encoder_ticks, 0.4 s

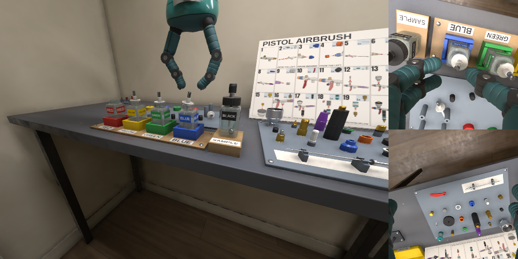R joints 147 71 -74 120 129 -98 -5, 352 -119 260, 0 0 -100, 0 100 0, 126, tips 0 -75 146, 12 74 147, -12 74 147. L joints 170 80 -134 129 -62 67 172, 394 212 123, -1 0 -100, -36 93 0, 26, tips 0 22 145, 12 -21 146, -12 -21 146. Torso joints 360. Base. Head 34 20. Camera 169 53 121, 77 53 -35, 56 -83 0
3720,2852,1205,3412,3514,935,1996,126,0,-75,146,12,74,147,-12,74,147,3984,2954,524,3513,1340,2812,4010,26,0,22,145,12,-21,146,-12,-21,146,360,0,0,2048,2439,2278

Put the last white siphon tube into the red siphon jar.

3719,2851,1205,3413,3514,936,1996,126,0,-75,146,12,74,147,-12,74,147,3978,2927,485,3519,1325,2759,4014,26,0,22,145,12,-21,146,-12,-21,146,360,0,0,2048,2438,2278
